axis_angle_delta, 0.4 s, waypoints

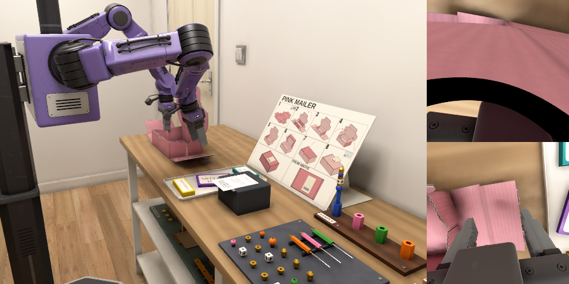R 498 -100 101, 28 -2 -96, -9 -100 0, 66. L 517 230 71, 0 0 -100, -9 -100 0, 0. Base. Camera -116 -1159 474, 51 80 -30, 84 -54 0

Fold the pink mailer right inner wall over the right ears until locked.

right position: -0.4 -9.3 -3.5; rotation: -0.08 -1.00 0.00 16.0
left position: 0.2 0.0 -0.5; rotation: -0.71 -0.13 0.69 0.1
base: 0.0 0.0 0.0
